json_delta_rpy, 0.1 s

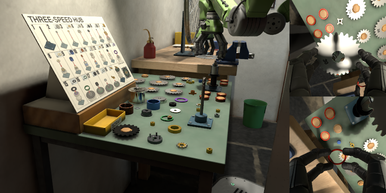R 370 -94 935, 0 0 -100, 10 99 0, 22, tips 19 -21 129, 18 18 129, -18 16 129, -18 -18 129. L 275 25 971, 1 0 -100, 100 -3 1, 97, tips 18 57 148, 18 -56 148, -18 -57 148, -18 58 148. Base. Camera -244 1046 1111, 64 -71 -30, -74 -67 1

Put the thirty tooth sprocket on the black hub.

{"right": {"grip": 0.06}, "left": {"position": {"x": -4.5, "y": -6.3, "z": -4.9}, "grip": 0.66}}
